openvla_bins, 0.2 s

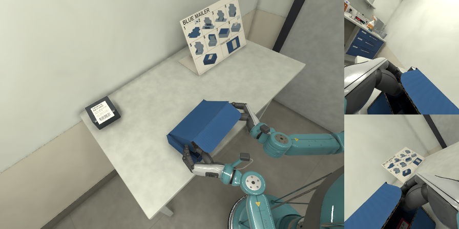R 215 -20 681, -90 -17 40, 37 -78 50, 3, tips 15 39 124, 21 57 126, 4 56 127. L 65 118 600, -41 -63 66, 90 -40 18, 0, tips 15 -41 123, 21 -56 126, 4 -55 125. Base. Camera 675, -10 -57 -82

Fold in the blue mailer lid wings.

128 128 128 128 128 128 13 128 127 128 128 129 128 128 130 128 128 128 128 128 128 128 2 128 128 128 128 128 128 128 128 128 128 128 128
